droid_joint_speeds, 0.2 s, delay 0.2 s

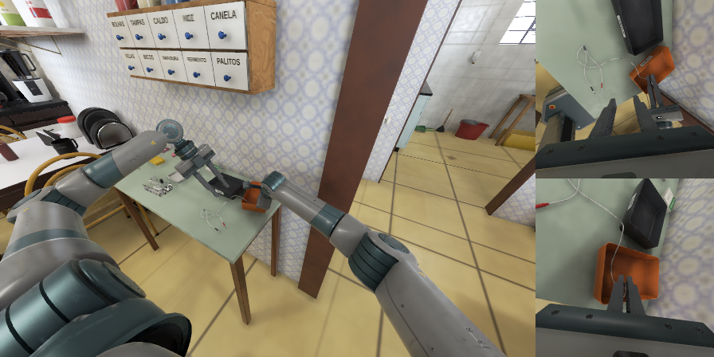R joints 68 -23 -81 56 45 -57 -30, 641 405 830, 39 49 -78, 82 21 54, 7. L joints 8 75 8 109 -80 88 96, 494 483 955, 23 -42 -88, 93 -18 33, 40. Torso joints 660. Camera 129 50 1400, 69 42 -59, 52 -85 0

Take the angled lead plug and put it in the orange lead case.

[0.00, 0.00, 0.00, 0.00, 0.00, 0.00, 0.00, 0.86, 0.00, 0.00, 0.00, 0.00, 0.00, 0.00, 0.00, 0.69, 0.000]
